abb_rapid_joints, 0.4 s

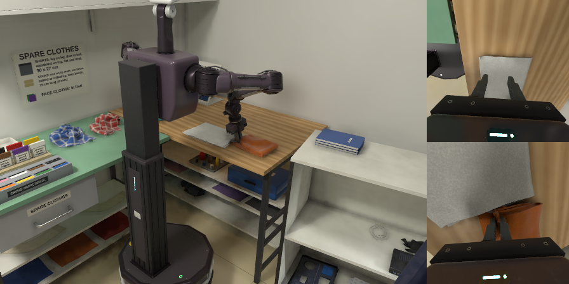R joints 86 33 -115 106 -63 -26 83, 452 -131 826, 26 -6 -97, 94 -20 26, 9. L joints 91 62 -101 136 -72 -19 70, 374 177 937, 24 -11 -96, 97 -1 24, 44. Torso joints 752. Base. Camera -1008 -1139 1661, 70 57 -43, 64 -77 2
T_ROB_R: MoveAbsJ [85.8,32.8,-114.7,106.3,-63.3,-26.0,83.4], vmax, fine, tool0;
T_ROB_R: g_MoveTo 8.8;
T_ROB_L: MoveAbsJ [91.4,61.9,-101.4,135.8,-72.0,-18.6,69.9], vmax, fine, tool0;
T_ROB_L: g_MoveTo 44.0;
Set_torso [752.3];
Set_base [0.0,0.0,0.0];

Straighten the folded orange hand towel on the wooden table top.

T_ROB_R: MoveAbsJ [85.9,32.8,-114.5,106.2,-63.4,-25.8,83.4], vmax, fine, tool0;
T_ROB_R: g_MoveTo 7.1;
Set_base [0.1,0.0,0.0];
